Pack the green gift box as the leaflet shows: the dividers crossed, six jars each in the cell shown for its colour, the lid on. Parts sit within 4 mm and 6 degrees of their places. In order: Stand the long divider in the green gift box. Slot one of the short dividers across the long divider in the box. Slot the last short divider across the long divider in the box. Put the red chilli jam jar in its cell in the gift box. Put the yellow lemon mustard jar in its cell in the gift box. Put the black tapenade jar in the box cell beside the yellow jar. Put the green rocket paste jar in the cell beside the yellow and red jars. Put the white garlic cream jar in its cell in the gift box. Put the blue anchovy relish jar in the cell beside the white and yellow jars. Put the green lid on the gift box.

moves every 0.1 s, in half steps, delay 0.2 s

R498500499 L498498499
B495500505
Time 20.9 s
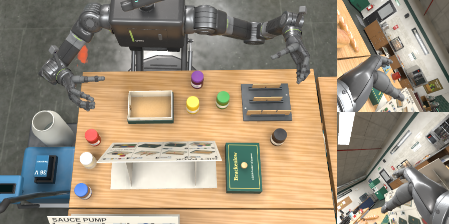C568 R427793393599495485484459410096t515488623i521606624m504606625r487607622l472604602e356872454 L592800414435485426426493567096t515512623i521394624m504394625r487393622l472396602e582875498

B484499516
B468497531
B456495543
B449494550
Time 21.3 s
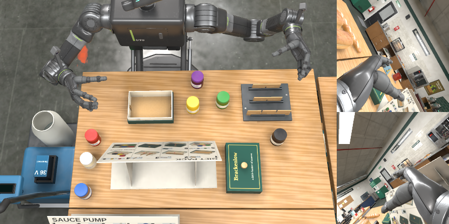C568 R430794394599496488487460409096t515488623i521606624m504606625r487607622l472604602e357872455 L594801420437486424424493564096t515512623i521394624m504394625r487393622l472396602e582875502

B449494550
B456495543
B468497532
B484498516
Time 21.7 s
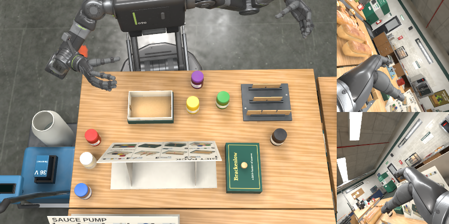C568 R443792414600496502500459409096t515488623i521606624m504606625r487607622l472604602e362872460 L602800463449485416415494553096t515512623i521394624m504394625r487393622l472396602e578875538

hold
hold
hold
hold
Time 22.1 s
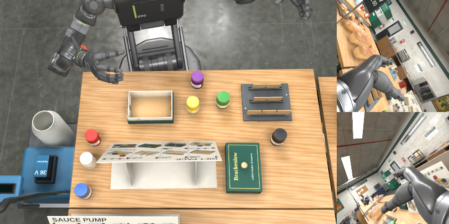C568 R447793418600496506504459409096t515488623i521606624m504606625r487607622l472604602e364873463 L603800473452486413413493549096t515512623i521394624m504394625r487393622l472396602e575874554

hold
hold
hold
hold
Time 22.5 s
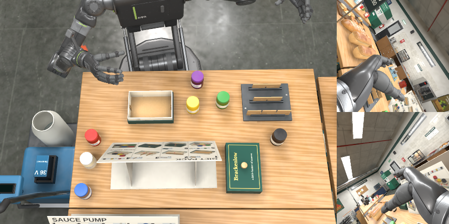C568 R447793418600496506504459409096t515488623i521606624m504606625r487607622l472604602e364872463 L603800474452485413413493549096t515512623i521394624m504394625r487393622l472396602e575875553

E497496
E483477
E464451
E450431
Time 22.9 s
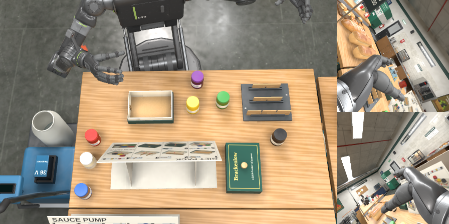C568 R447793418600496506504459409096t515488623i521606624m504606625r487607622l472604602e364872463 L603800473452485413413493549096t515512623i521394624m504394625r487393622l472396602e575875553

E451432
E466453
hold
hold
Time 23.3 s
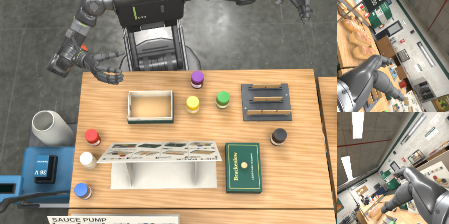C568 R447793418600496506504459409096t515488623i521606624m504606625r487607622l472604602e364872463 L603800473452485413413493549096t515512623i521394624m504394625r487393622l472396602e575875553

hold
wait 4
Lr500503501
Li501500500m501500500r500525500l501510505
Li502500500m502500500r501555484l504540505
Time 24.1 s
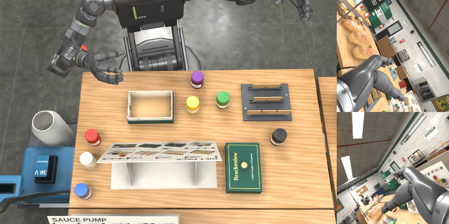C568 R447793418600496506504459409096t515488623i521606624m504606625r487607622l472604602e364872463 L603800473452485413413493549096t515512623i521394624m504394625r487393622l472396602e575875553

Li502500500r502558458l507562483
Lr502536448l506550456
Lr501511463l503522457
Ll500501478
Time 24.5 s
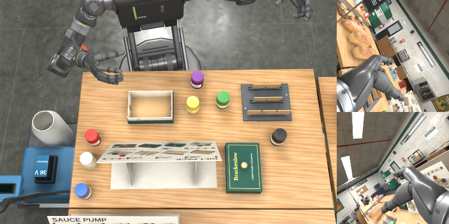C568 R447793418600496506504459409096t515488623i521606624m504606625r487607622l472604602e364872463 L603800473452485413413493549096t515512623i523395624m506394625r488449603l476440605e575875553

Ll500500494
R499502498 L499500498t500497501i500506501m500503500l500499496
R501516490 L497506489501504494500t500491501i500512501m500509500
R503534478 L494512476505510489500t500488501i501514501m500512500
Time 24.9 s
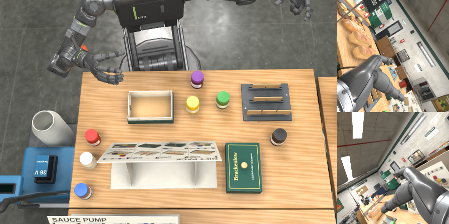C568 R447793418600496506504459409096t515488623i521606624m504606625r487607622l472604602e364872463 L603800473452485413413493549096t515512623i523394624m506394625r490460567l478461563e575875553

R507558465 L492522459509514482500t500488500i501512500m500512500
R507574456 L491532446512518478500t500489500i500511500m500512500
R508584451 L489538437513520474500t500488500i500511500m500512500
R507578454 L488538435513522472500t500486500i500511500m500512500
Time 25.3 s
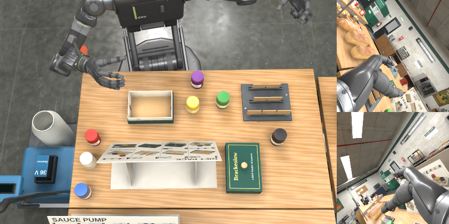C568 R448799414600496506504459409096t515488623i521606624m504606625r487607622l472604602e366876466 L602803469446492416416498554076t515500624i524410626m506406625r490460566l478461560e577874552

R507560465 L486538433514522470500t500488500i500512500m500512500
R504540476 L486540433514522470500t500490500i500512500m500512500
R501518490 L486540434514522470500t500491500i500506500m500511500
L486540434514522470500t500492500i500504500m500505500
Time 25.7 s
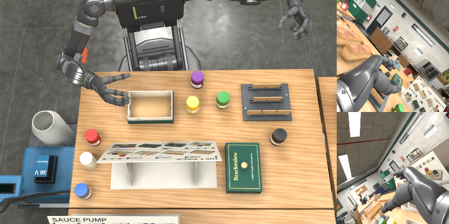C568 R449814406600495506504459409096t515488623i521606624m504606625r487607622l472604602e370883471 L600811458435508424424506565050t515486624i524423626m506420625r490460566l478461560e582870548

L486538434514522470500t500497500m501503500
L486538434514522470500
L484538432513522472500t500495499i500503499m500504499r500500499l501500499
L484538432513522472500t500498500i500500499m500501500r501500500
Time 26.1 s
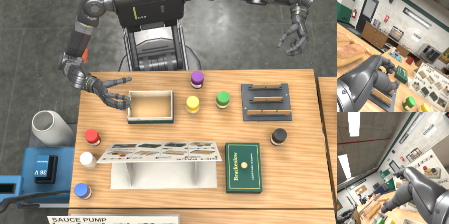C568 R450817404600495506504459409096t515488623i521606624m504606625r487607622l472604602e371884472 L597822443427532439440514579028t515475624i524432626m506431625r490460566l478461560e589863543

L484538432514522470500i500499500e536428470
L483536436511520472500e535420470
L485530447510518476500
L486524457509514482500e524420479
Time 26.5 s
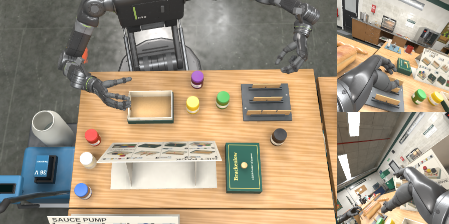C568 R450817404600496506504459409096t515488623i521606624m504606625r487607622l472604602e371884472 L594831430427552456457516589025t515473624i524433625m506433625r490460566l479461559e597850536

L485520461506512483500e520406485
L493520469506508485500e513430483
L500514477505506489500e503488470
L495510478504506491500e498532460
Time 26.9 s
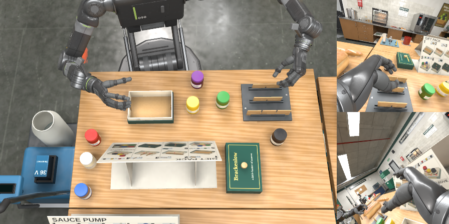C568 R450817404600496506504459409096t515488623i521606624m504606625r487607622l472604602e371884472 L592838420431565468471515594026t515473624i524432625m507433625r491460566l479461559e602833531

L489512477504508491500
L489512477504508491500
L491510479504506491500
L490512475505508487500e489532448
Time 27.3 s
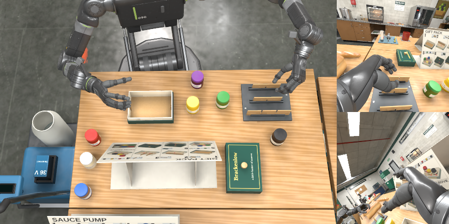C568 R450817404600496506504459409096t515488623i521606624m504606625r487607622l472604602e370884472 L592841416435571474477513596026t515473624i524432625m507433625r491460566l479461559e602834524

L488524460507514481500e481538419
L481538444510520476500
L480548439513520474500
L484548450510516478500
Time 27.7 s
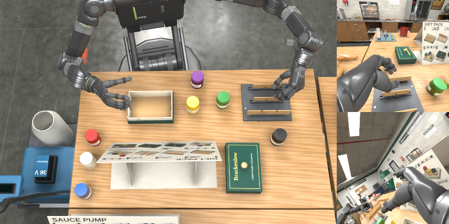C568 R450817404600496506504459409096t515488623i521606624m504606625r487607622l472604602e370883472 L590845410440578482485511598026t515473624i524432625m507433625r491460566l479461559e600841512

L490544473505510487500
L496534493501504494500
hold
L498504501
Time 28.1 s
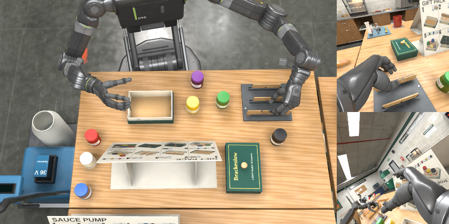C568 R450818404600496506504459409096t515488623i521606624m504606625r487607622l472604602e370884472 L588855400450586494497505600026t515473624i524432625m507433625r491460566l479461559e595844497

hold
hold
hold
R498498501
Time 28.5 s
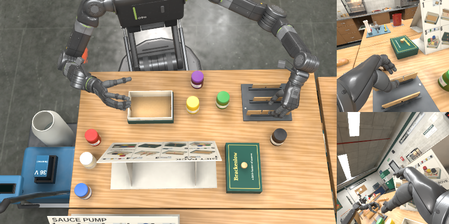C568 R450817404600496506504459409096t515488623i521606624m504606625r487607622l472604602e370884472 L588859400451587495498505600026t515473624i524432625m507433625r491460566l479461559e595845497

L499494504
L497492503
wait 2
L500500502t500499500i500501500m500501500
L500508502
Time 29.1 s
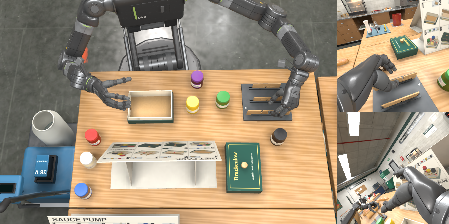C568 R450817404600496506504459409096t515488623i521606624m504606625r487607622l472604602e370884472 L588858400451587495498505600026t515473624i524432625m507433625r491460566l479461559e595845497

L499520504t501491498i499504499m500504499r499499499l500500499
L499528504t500498500i500502500m500502500r499500500l500501500
L500530502t500495499i500503499m500503499
L498526501t501489497i499506499m499506498r500500497l500500498
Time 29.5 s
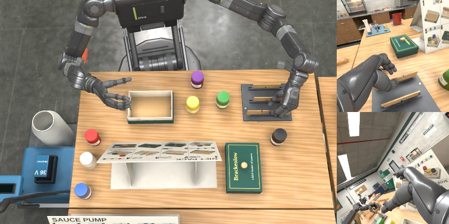C568 R450817404600496506504459409096t515488623i521606624m504606625r487607622l472604602e370884472 L588860400451587495498505600021t515471624i524434625m507435625r490460566l479461559e595846498

L498520501t499500500i500501500m500501500r500499500l500499500
L498510501t499505501m500498501r500500501l500500501
Lt499508502
hold
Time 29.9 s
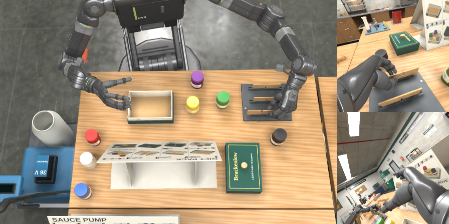C568 R450817404600496506504459409096t515488623i521606624m504606625r487607622l472604602e370884472 L588867400451587495498505600011t516464623i523438625m506439624r490460565l478461558e595848499

hold
Lt500495500i500503500m500504500
hold
Lt500495500i500504500m500505500
Lt500496500i500504500m500505500
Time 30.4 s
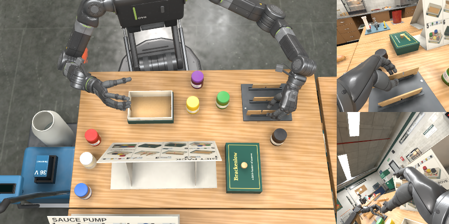C568 R450817404600496506504459409096t515488623i521606624m504606625r487607622l472604602e370884472 L588867400451587495498505600014t515468624i524438625m506439625r490460566l478461560e595848499

Lt500496500i500504500m500505500
Lt500496500i500504500m500505500
Lt500496500i500504500m500505500
Lt500498500i500504500m500501500
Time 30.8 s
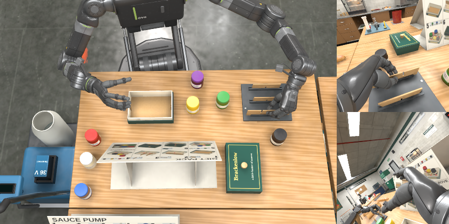C568 R450817404600496506504459409096t515488623i521606624m504606625r487607622l472604602e370884472 L588867400451587495498505600003t515462624i524443625m506445625r490460566l478461560e595848499

Lt500501500i500504500m500500499
Lt500496499i500501500m500503499
Lt501490497i499502499m499506498r500499498l501499498
Lt502484495i498504498m499508497r500500497
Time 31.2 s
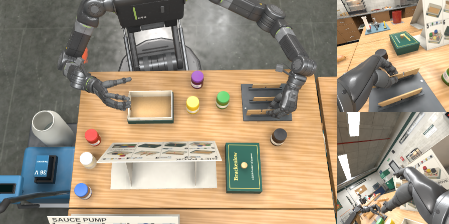C568 R450817404600496506504459409096t515488623i521606624m504606625r487607622l472604602e370884472 L588867400451587495498505600001t515463625i524447626m506446625r490460566l478461560e595848499

L500490502t501485494i498505497m499508496r500500497l501500497
L500478502i499506498m500509496r500500497l501500498
L498458501i499506498r500500497l500500498
L491438502r500500497l500500498
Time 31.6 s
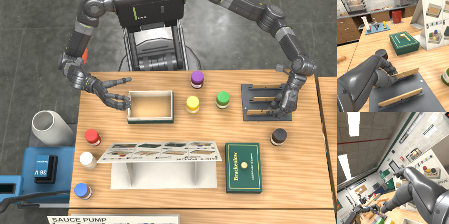C568 R450817404600496506504459409096t515488623i521606624m504606625r487607622l472604602e370884472 L588867400451587495498505600000t515460624i523446625m506446626r490460564l479460557e595848499

L474426504t501486495r500500497l500500498
L449422506500498500500
L421436509500496500500r500499497l500499498
L402460512500496500500
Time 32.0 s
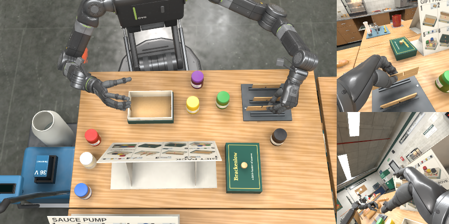C568 R450817404600496506504459409096t515488623i521606624m504606625r487607622l472604602e370884472 L585854400451587495498505600000t515460624i523446625m507447626r490460560l479460554e595845497

L391482514500496500500e502502509
L385492512500494500500r500499499l500499498
L388494511
L386496510500496500500
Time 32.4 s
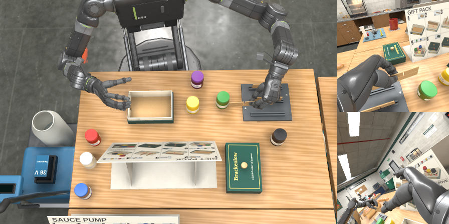C568 R450817404600496506504459409096t515488623i521606624m504606625r487607622l472604602e370883472 L568847402451587493495505600000t515460624i523446625m507447626r490459558l478459553e596843498

L388494511500496500500r500499499
L387494513500494502500
L387496513
L387494513498496500500
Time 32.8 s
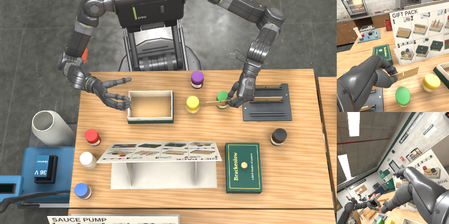C568 R450818404600496506504459409096t515488623i521606624m504606625r487607622l472604602e371883472 L542847404452587491491505599000t515460624i523446625m507447626r490458556l478459551e594845494

L387496513500496500500
L387496513500494500500
L388496511500494500500
R500498502 L387494513
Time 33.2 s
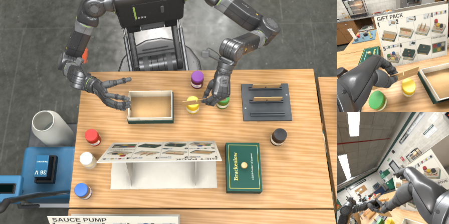C568 R450817404600496506504459409096t515488623i521606624m504606625r487607622l472604602e371883472 L519846405452587489488505599000t515460624i523446625m507447626r490458556l478459551e588848484

L389494513500496500500
L387496513500496500500
L390496511500494500500e420494432
L389496513500494500500e415490435
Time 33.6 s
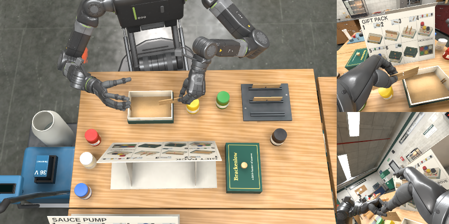C568 R450818404600496506504459409096t515488623i521606624m504606625r487607622l472604602e370883472 L496845407452587487484506599000t515460624i523446625m507447626r490458556l478459551e575850469

L396500513e415492445
L404510511500496500500e420500459
L430520509e440508475
L464528505e472516495
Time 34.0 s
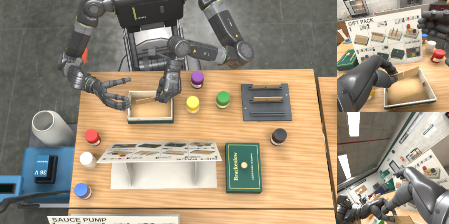C568 R449818404600495506504459409096t515488623i521606624m504606625r487607622l472604602e371884472 L476845409453587486481506598000t515460624i523446625m507447626r490458556l478459551e558849456

L491526502t501487495m498509495r499499499e497518505
L501512502
hold
L501498502
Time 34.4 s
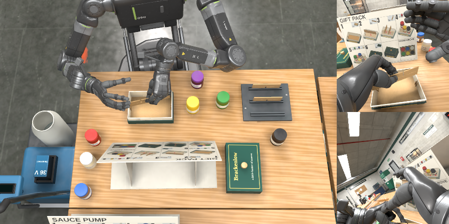C568 R449817404600495506504459409096t515488623i521606624m504606625r487607622l472604602e370883472 L466851409453587485480506598000t515460624i523446625m506448625r490457556l478458551e551851453

hold
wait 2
L504498501
L506498501
hold
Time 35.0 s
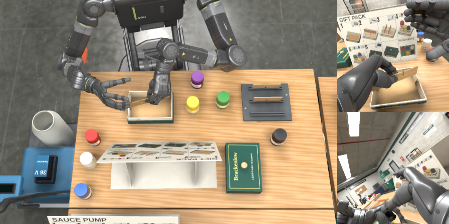C568 R449818404600495506504459409096t515488623i521606624m504606625r487607622l472604602e370883472 L466851409453587485480506598000t515460624i523446625m505448625r490457556l478458551e551851453

Lt500486495m500507496
hold
hold
L501504502496502501500
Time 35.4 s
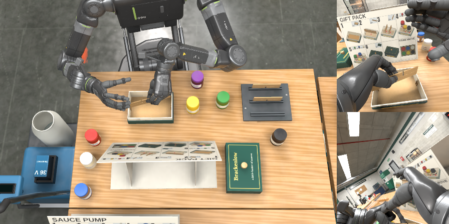C568 R449818404600495506504459409096t515488623i521606624m504606625r487607622l472604602e370883472 L467851409453587485480506598000t515460624i523446625m506448625r490457556l478458551e551852453

L501510504491506502500
L503514505487508503500
L503512505487508503500
L501514504491506502500
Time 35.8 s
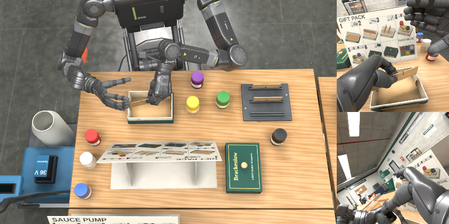C568 R449818404600495506504459409096t515488623i521606624m504606625r487607622l472604602e370883472 L466853409452586483482509598000t515460624i523446625m506448625r490457556l478458551e552853455

L501514504496504501500
L501512502498508500500
L502508500500512500500t499487496m500508496
L502504499500518500500
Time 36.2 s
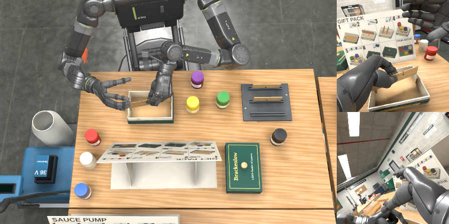C568 R449818404600495506504459409096t515488623i521606624m504606625r487607622l472604602e370883472 L467856410451585481486514598000t515460624i523446625m506448625r490457556l478458551e555856458

L502504499500520500500
L502504500500518500500
L502504500500514502500
L501502502
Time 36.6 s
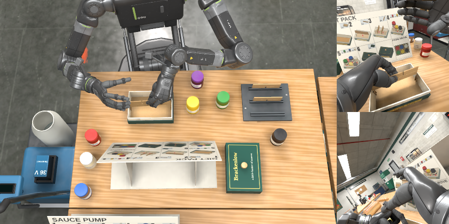C568 R449818404600495506504459409096t515488623i521606624m504606625r487607622l472604602e370883472 L467858410449585487499514599000t515460625i523446625m507448625r490457556l478458551e559857460

L501500502
hold
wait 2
L501500502502500499500
L501500502505500497500
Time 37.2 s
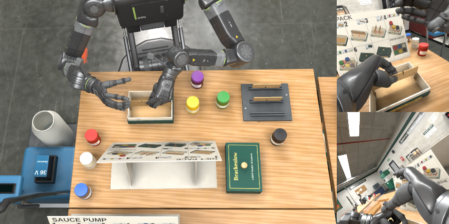C568 R449818404600495506504459409096t515488623i521606624m504606625r487607622l472604602e370883472 L467858410448585489503515599000t515460625i523446625m507448625r490457556l478458551e560857461

L501500502505500497500
L500502500505500497500
L502506500
L501510502
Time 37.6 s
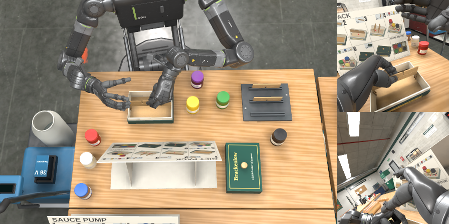C568 R449818404600495506504459409096t515488623i521606624m504606625r487607622l472604602e370883472 L467859410449586492504512599000t515460625i523446625m507448625r490457556l478458551e560857460

L501518502
L501524502e508510510
L502530500e507512512
L501530502e505514512
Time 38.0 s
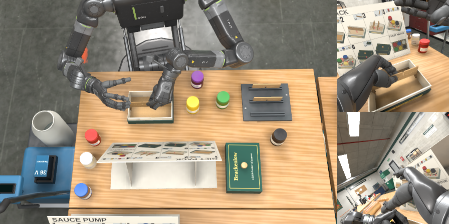C568 R449818404600495506504459409096t515488623i521606624m504606625r487607622l472604602e370883472 L467862410450586493504510599000t515460625i523446625m507448625r490457556l478458551e560858461

L501524502
L501516502
hold
hold
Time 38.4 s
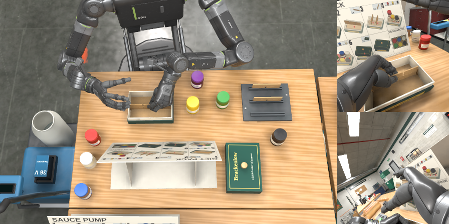C568 R449818404600495506504459409096t515488623i521606624m504606625r487607622l472604602e371883472 L467868410450586493504510599000t515460625i523446625m507448625r490457556l478458551e561860463

R487498501 Lt500490496i500505498m499506496
R469498498 Lt500497499i500502499m500502499
R450498495 L501496502t500501500i500499500m500499500
R436498494 L501492502t500501500i499498500m500499500
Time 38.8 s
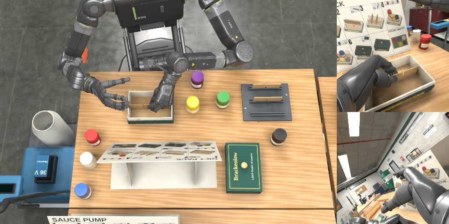C568 R448818404600495506504459409096t515488623i521606624m504606625r487607622l472604602e370883472 L467868410450586493504511599000t515461624i524446625m507448625r490457556l478458551e561861463

R428498492 L500478502t499502500i499498500m500498500
R432498493 L502458500t500502500i500498500m500498500
R448498495 L515432500500500498500t500505500i500495500m500493500r500501501l500501501
R464498497 L531418500500500494500t500510500i500490500m500489500r500501502
